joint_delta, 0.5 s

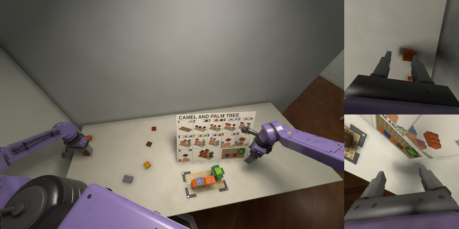R joints 101 40 49 87 83 68 -53, 540 -250 881, 0 0 -100, 97 -25 0, 80. L joints 98 109 49 93 -76 -67 20, 262 619 816, -1 -1 -100, -27 96 -1, 49. Torso joints 825. Base. Camera 123 28 1537, 61 23 -76, 35 -93 0

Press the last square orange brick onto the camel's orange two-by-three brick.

L510471458437522551467500 B500500500
